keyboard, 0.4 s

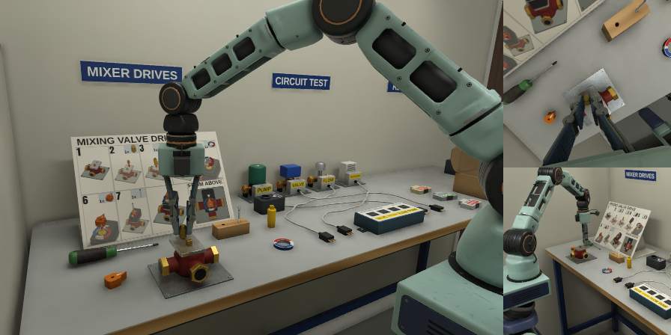R -147 301 702, 0 100 0, 98 0 21, 15. Base. Camera 401, 1 23 97, 100 -3 0

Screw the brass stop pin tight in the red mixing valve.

> r1 s1 e51 x6
